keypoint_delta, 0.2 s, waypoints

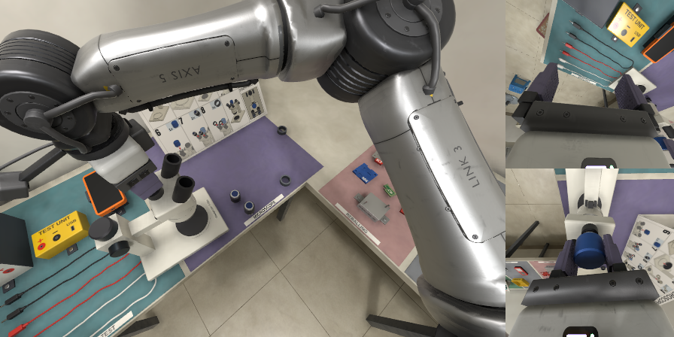R -188 290 159, 0 100 0, -75 0 66, 43. L -542 321 13, 0 100 0, 52 0 85, 94. Base. Camera 575, 0 85 52, 100 0 0

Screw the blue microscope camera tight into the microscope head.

R500507500497500503503500497 L500500500501499500500500500 B500500500
